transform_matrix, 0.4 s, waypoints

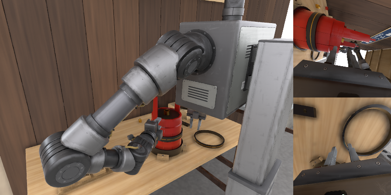R 285 -248 67, 3 3 -100, -94 -33 -4, 35. L 286 88 218, 41 -91 0, 0 0 100, 32. Base. Camera -227 657 631, 68 -65 -35, -69 -72 0
right matrix: 0.334 -0.942 0.033 0.285 -0.942 -0.333 0.029 -0.248 -0.017 -0.041 -0.999 0.067; gripper: 0.035
left matrix: 0.911 0.001 0.413 0.286 0.413 0.001 -0.911 0.088 -0.001 1.000 0.001 0.218; gripper: 0.032
base: 0.000 0.000 0.000

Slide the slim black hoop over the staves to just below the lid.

right matrix: 0.333 -0.943 -0.004 0.281 -0.943 -0.333 -0.001 -0.254 -0.001 0.004 -1.000 0.018
left matrix: 0.911 0.000 0.413 0.286 0.413 0.000 -0.911 0.088 0.000 1.000 0.000 0.219
